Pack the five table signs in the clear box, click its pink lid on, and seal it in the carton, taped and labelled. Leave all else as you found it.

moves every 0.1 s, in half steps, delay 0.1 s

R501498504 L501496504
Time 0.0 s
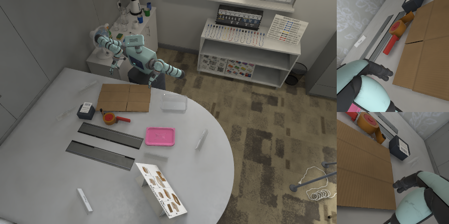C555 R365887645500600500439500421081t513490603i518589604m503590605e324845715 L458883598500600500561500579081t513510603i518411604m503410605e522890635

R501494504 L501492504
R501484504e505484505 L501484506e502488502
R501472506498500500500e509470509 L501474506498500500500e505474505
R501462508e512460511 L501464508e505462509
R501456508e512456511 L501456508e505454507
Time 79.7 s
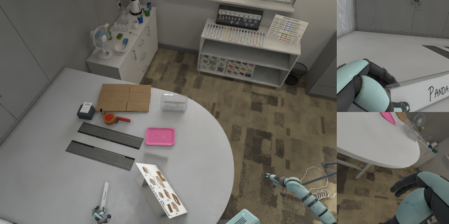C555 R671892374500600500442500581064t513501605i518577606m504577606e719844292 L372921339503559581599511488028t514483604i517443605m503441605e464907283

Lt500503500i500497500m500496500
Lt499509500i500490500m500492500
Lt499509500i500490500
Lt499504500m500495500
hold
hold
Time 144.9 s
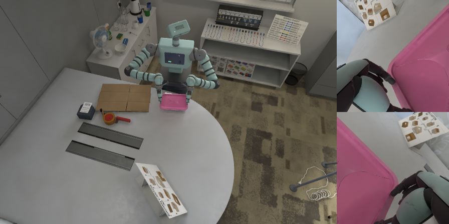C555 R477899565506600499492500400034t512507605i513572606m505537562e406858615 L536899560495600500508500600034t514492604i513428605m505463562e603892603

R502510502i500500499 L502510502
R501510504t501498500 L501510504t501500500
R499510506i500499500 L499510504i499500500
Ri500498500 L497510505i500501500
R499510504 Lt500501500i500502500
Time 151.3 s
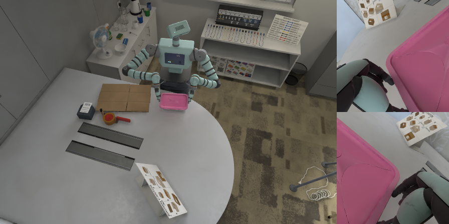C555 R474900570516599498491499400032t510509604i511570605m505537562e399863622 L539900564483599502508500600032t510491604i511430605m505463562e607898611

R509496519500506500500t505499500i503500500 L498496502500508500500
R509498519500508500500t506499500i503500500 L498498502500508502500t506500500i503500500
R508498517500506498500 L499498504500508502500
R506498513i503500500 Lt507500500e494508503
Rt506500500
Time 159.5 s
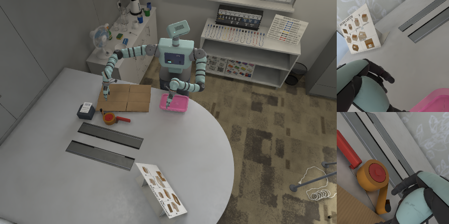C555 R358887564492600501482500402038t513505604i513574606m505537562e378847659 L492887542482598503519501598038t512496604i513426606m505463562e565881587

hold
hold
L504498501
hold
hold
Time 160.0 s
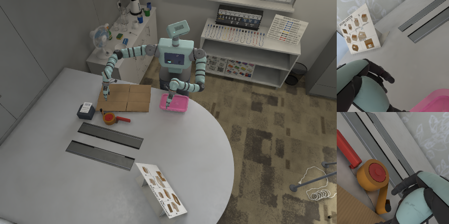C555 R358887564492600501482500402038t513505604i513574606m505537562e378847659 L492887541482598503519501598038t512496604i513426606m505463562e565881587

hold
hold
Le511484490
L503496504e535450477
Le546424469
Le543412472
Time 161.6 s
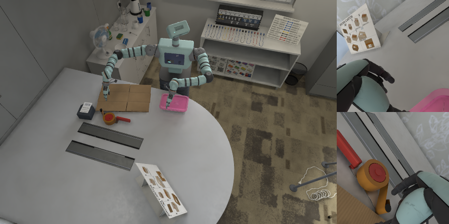C555 R358887564492600501482500402038t513505604i513574606m505537562e378847659 L492887542482598503519501598038t512496604i513426606m505463562e578843579

B496494502
B490486505
B483477507
B477468509
L490492514 B472461512
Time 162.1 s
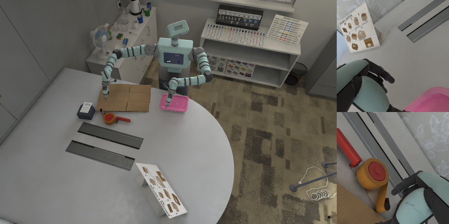C555 R355887567492600501484500401038t513505604i513574606m505537562e369846666 L489887547481598503517500599038t512496604i513426606m505463562e572843589

B468455514
B465451515
B463449516
B463449516
B464450516
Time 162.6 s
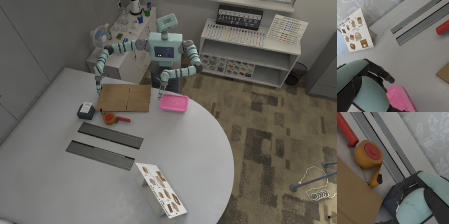C555 R336887583493600501490500401038t513505604i513574606m505537562e346847680 L471887570482598502511501599038t512496604i513426606m505463562e552843616

B467452515
B470457513
B474464511
B479472509
B485480506
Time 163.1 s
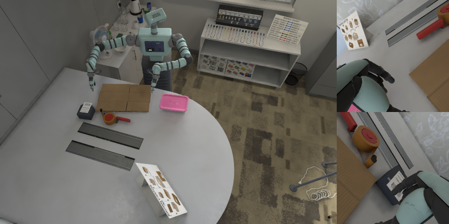C555 R320887593493600500494500400038t513505604i513574606m505537562e329847689 L456886587482598500507501600038t512496604i513426606m505463562e538843634

B492489503
hold
hold
hold
hold
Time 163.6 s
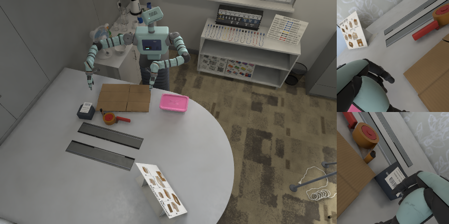C555 R318887595492600500496500400038t513505604i513574606m505537562e324847692 L454887590482598501505500600038t512496604i513426606m505463562e534843640

hold
hold
hold
hold
hold
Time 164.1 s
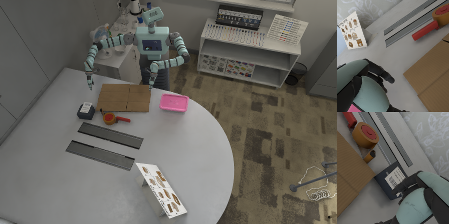C555 R317887596493600500496500400038t513505604i513574606m505537562e324847692 L452887591482598500506501600038t512496604i513426606m505463562e533843640

hold
R510542503 L509544505500500516500
R515590506500498502500 L511592509500500530500
R519602506 L515606510501502534500
R519598504 L517606510501502534500
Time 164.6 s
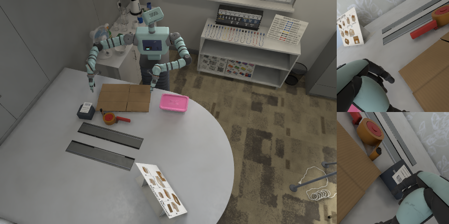C555 R319900596492600500496500400038t513505604i513574606m505537562e324853692 L454900591468595501505501600038t512496604i513426606m505463562e541858643

R517586504 L513594508500500528500
R513574504500498500500 L509578507499500522500
R506558503 L503562506500500512500
R506542503 L499548504
R510520503 L496524503
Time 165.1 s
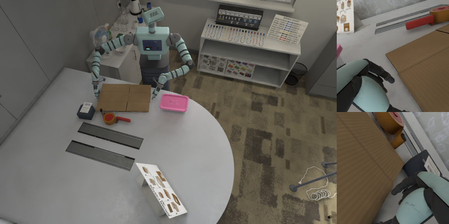C555 R322922596492600501497500400038t513505604i513574605m505537562e326863691 L455922593450587502506502600038t512496604i513426606m505463562e544875649

R514504502 L492504503
R518500502 L490502501
R520498499t501499500 L492502501t500500501
R516488498i501499500 L496500501
R510476501500500500500
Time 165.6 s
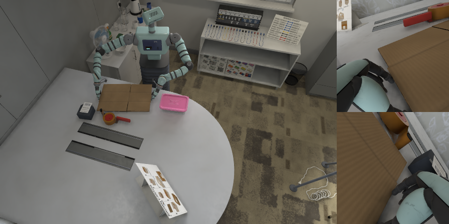C555 R325923596491600500497500400038t512505604i512575605m505537562e326863691 L453924593450587502506501600039t513496604i513426606m505463562e543876649

R508466501t502500501i502499500 Lt499499500
R508462501 Lt500496500i501502500
R508462503t503500500 Lt500491500i501507500m500500498
R510464503 Lt501486500i502512500m500500497
R512474500t502501500i502497500 Lt500488500i501509500
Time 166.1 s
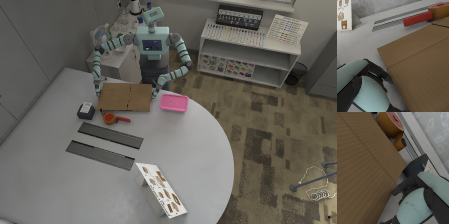C555 R326915596491600500497500400039t511504605i512574605m505537562e325859692 L453924593450587502506501600037t513496604i512429605m505463561e543876649

R514484498t502506500i501492500m500500498 Lt500491500i501504500m500500497
R514488498t502505501i501495501m500500497 Lt500496500i501499500
R516484500t503504501i502497501 Lt500498500i501497500m500500497
R518462500499498492500t503502500i502499500m500500498 Lt500499500i501497500
R522440499500498486500t504500500 Li502497500m500500499
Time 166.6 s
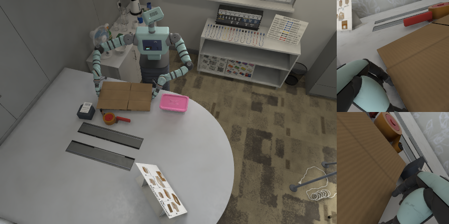C555 R327912596491600501496500400035t509507605i510573605m505537559e325857692 L453924593450587502505501600034t513494605i511431605m505463557e543876649

R530432500500498484500t504504500i503495500 L496502503t500499500i502497500m500500502
R540434501498498484500t504502500i503496500m500500499
R550438499499496480500t504500500i503497501 L494502503498502502500t501500500i502497500m500500503
R554442499499496478500i503497501
R548446499499498476500t503498500m500500501 L494502503499500504500m500500502
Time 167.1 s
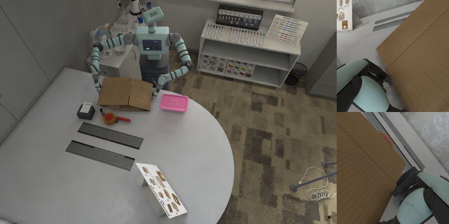C555 R334895596506600500496500400034t509508604i510573605m505537558e324850692 L454924593450586502506501600035t512494604i511429605m505463559e543876649

R552452499501498476500i503500500 L494502503499500508500e500506502
R556458498501496476500m500500502 L494502503500500512500
R563464500500496474500 L496504503498500514500
R568470499500498474500t504498501m500500502 L496504503498502516500t501501501m500500501
R572478498500498474500 L494504501498502518500i502498501
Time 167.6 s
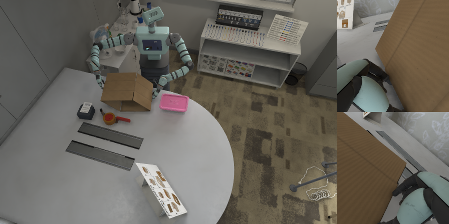C555 R347881596528596499496500400034t509508604i510574605m505537560e325847691 L454924593442581502505502600034t512493604i511428605m505463561e546878651

R574488498498496474500t504497501 L494504501500500518500
R576498498499496476500 L496506501500500518500t501502500
R576508498499498478500i502499501 L494506499498500518500
R578518497499500478500 L494504499498500518500
R576526498499500480500 L494504499498500518500
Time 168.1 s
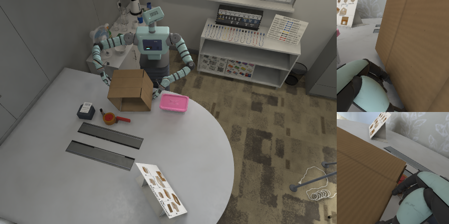C555 R365872595548588499497500400034t513508604i513574605m505537561e326848688 L454924593429570502505502600035t512493605i511427605m505463561e548883655

R570534497500500482500m500500501 L494504499498500518500
R544536498
R514504498497500496500t499498500i500501500m500500501 L496500499
Rt500498500m500500501 Lt498499500i500501500
Lt498495500i500503500m500500499
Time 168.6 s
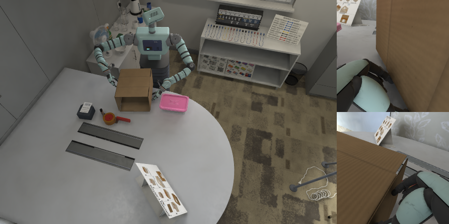C555 R377876594557582499497501400037t512505605i512574605m505537562e326852687 L453925592422563502505502600038t515496605i512427606m505463561e548885657

Lt498494500i500504500m500500498
Lt499496500i501503500m500500497
L500498500500500500500t499498500i501500500
R504498499 Lt498500500
Li500498500
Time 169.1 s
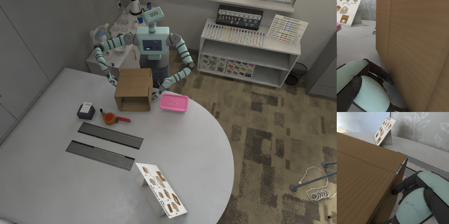C555 R377876595557582498497500400039t512504605i512575605m505537562e326851687 L453924593422563502505502600034t514493605i513429606m505463559e548885657

Ri501499500 Lm500500501
Lt498500500
Lm500500502
R503498506492500501500t500496500i500505500 L503490506493500495500i500498500
R499502510480500503500e489496526 L508472511484496484500t498503500i500496500m500500502
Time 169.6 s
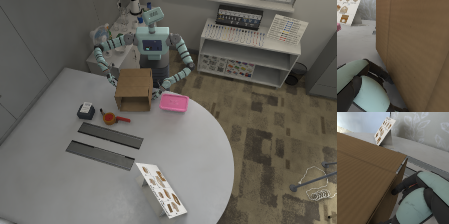C555 R377876595557582498497499400039t513504605i513574605m505537562e326852688 L453924593423564502505503600035t514494605i512428606m505464560e548886657

R498504516472500504500i500506500e487502536 L512456515477494479500t499505500i500494500m500500502
R499506520470502504500t501498500e487506538 L512452516474492475500t500506500i501495500
R498506518470502504500 L512452516474492475500i501496500
R498508516470500502500t501502500i501497500 L512454515474494475500
R500506514470500504500t501509501i501490501m500500498 L510452513475494477500
